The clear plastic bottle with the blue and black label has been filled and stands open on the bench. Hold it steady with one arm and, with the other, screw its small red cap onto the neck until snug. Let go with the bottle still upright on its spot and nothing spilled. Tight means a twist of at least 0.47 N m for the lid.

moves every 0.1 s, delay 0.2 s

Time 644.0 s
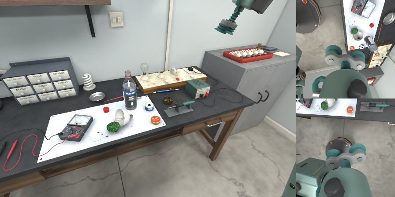C537 R551521347469594510575518563040e553496277 L413531318525594524499476597040e413501235

hold
R498500508e503502506
R496500521e506505516
R492503533502495499500e509508525
R486506541505487497500e511510529
R476509543508479496500e508511529
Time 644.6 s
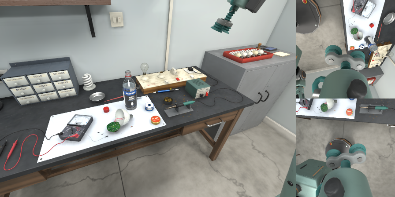C537 R550521353469594510575518564040e554497280 L413531318525594524499476597040e413501236

R464513540510474496500e498513529
R455516530511473495500e491512525
R449520521511472495500e489510519
R446522512510472495500e491508513
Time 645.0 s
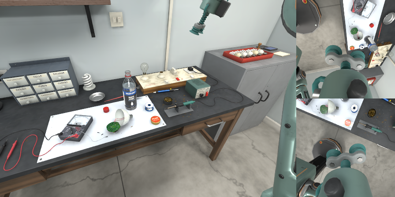C537 R537527370471595510551506586040e555502293 L412531317525594524499476597040e412501235

R445523505509472494500e492506509
R445522501509472494500e490505508
R443523500509471495500e486506508
R443523500509471495500
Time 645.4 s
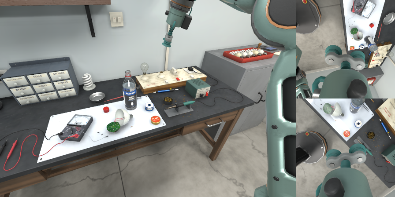C537 R514537375475596512511490599040e550506299 L413531317525594524499476597040e412501235

R444523501509471494500
R446525502508471494500
R446528504507471494500
R449532507507472494500
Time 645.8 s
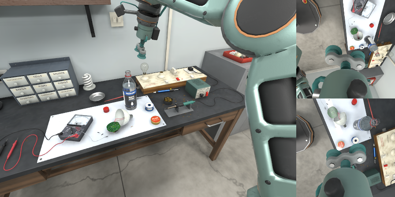C537 R487548376479597514462479590040e538510303 L413531317525594524499476597040e413501235

R453537509507472494500
R459541511507472494500
R464546514507472494500
R469549516507473494500
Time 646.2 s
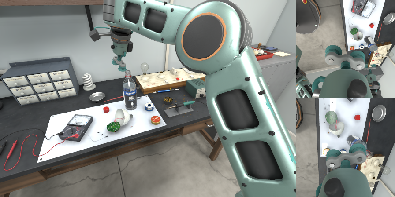C537 R470561379481597514431477568040e527517306 L413531317525594524499476597040e413501235

R475552518506473494500
R480553519506473493500
R485555520506473493500
R488553519505478495500
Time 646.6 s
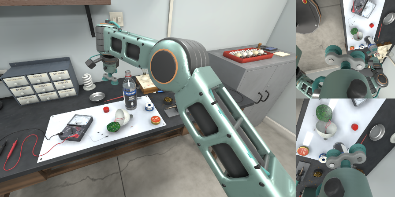C537 R457582386484598516408480533040e515530313 L413531317525594524499476597040e413501235

R489550517503485497500
R491543513502492498500
R493536510
R495523506
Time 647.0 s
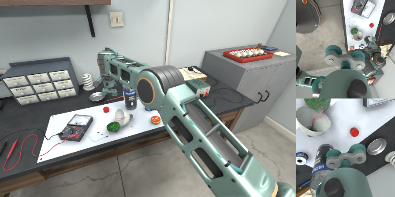C537 R451605394487598517401486505040e508546319 L413531317525594524499476597040e413501235

R498510503
hold
hold
hold
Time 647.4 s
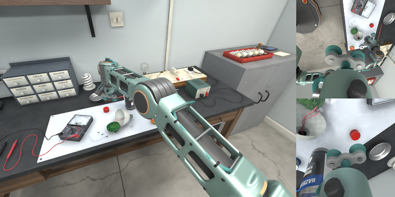C537 R450613396487598517401486504040e505556321 L413531317525594524499476597040e413501235

hold
R496510504502500502500
R492521509505500504500
R489532514507500506500
R488538516507500506500
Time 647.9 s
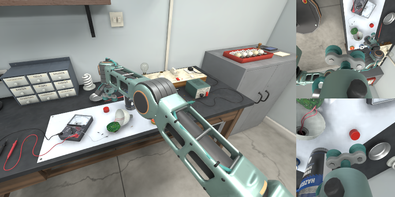C537 R449614397486597518401485504040e505557322 L413531318525594524499476597040e413501236

R490536513505500504500
R493530508
R497520504
R499512502
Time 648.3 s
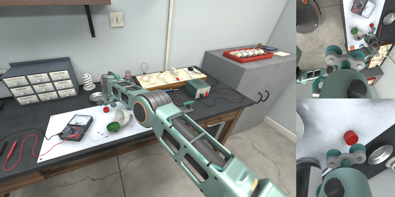C537 R444631403479594527403477502040e503573324 L413531317525594524499476597040e413501235

R499508501
R499507501500500500460
R500504500
R501502498
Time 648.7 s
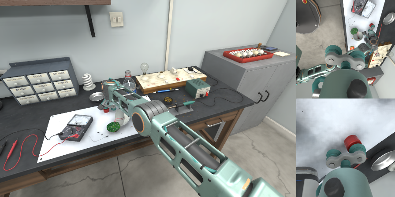C537 R444636404478594527403477502040e502578324 L413531317525594524499476597040e413501235

R502501497
R503500497
R503501497
R503502497
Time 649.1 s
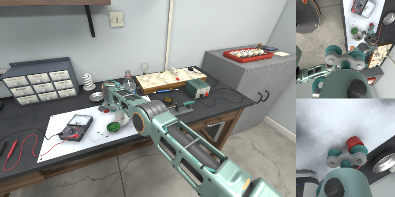C537 R444637403478594527403477502000e503576324 L413531318525594524499476597040e413501235

R502501497
R501500497
R502500498
R502500498
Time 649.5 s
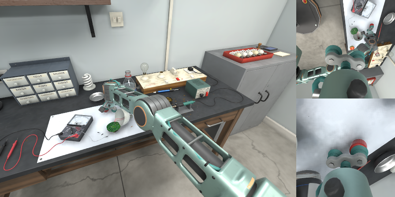C537 R445638402478594527403477502000e504571325 L412531317525594524499476597040e413501235

hold
R502500499
hold
hold
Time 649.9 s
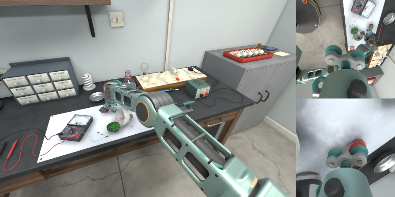C537 R445638401476593527403474501000e505569326 L412531317525594524499476597040e413501235

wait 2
R501500498
R502500498
R502500498500501497500
hold
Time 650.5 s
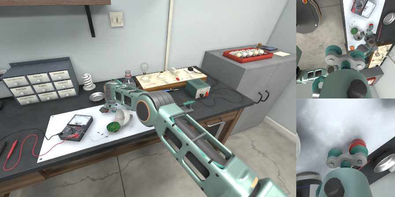C537 R445638401476593527403474501000e506568326 L413531317525594524499476597040e413501235

hold
hold
R505489495
R508478491500500497500
R512472490500496495500
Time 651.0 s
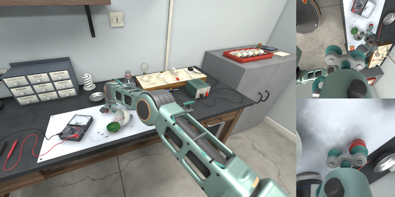C537 R446638401476593528403474501000e506567326 L413531318525594524499476597040e413501235

R514472489501490493500
R517472489502479489500
R521471490504469485500 L501502502
R523471489505463484500 L505508509504503497500
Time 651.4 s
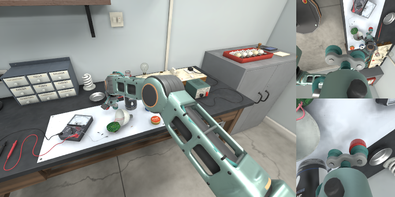C537 R451625397476593527403478489000e512549324 L413531317525594524499476597040e413501235

R524472487505461484500 L509517519508507494500
R523473486505460484500 L511527529512510492500
R521474486505459484500 L515533537516512490500
R521474485505459485500 L518535541519512488500
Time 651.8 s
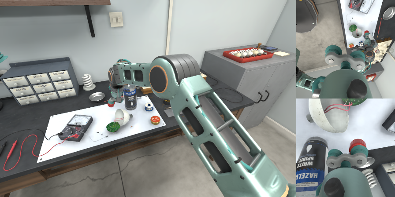C537 R459614392479595522418494444000e515538320 L415535322530592527502471596040e403505237

R521473483505459487500 L520535542520512488500
R520473482505458488500 L520536542521511489500
R519474481505458489500 L520537542521511489500
R519476480504458490500 L519537542522510489500
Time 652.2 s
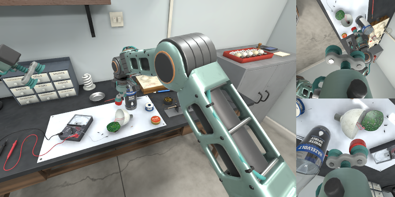C537 R469602385485598515466509406000e518527312 L422550339548577541513447584040e383524244

R519476478504458491500e502478475 L519538543523509490500
R519476477503458492500 L519538542523508490500
R520475475503457493500 L520538542523507491500
R521476475502457495500 L519538542524506491500
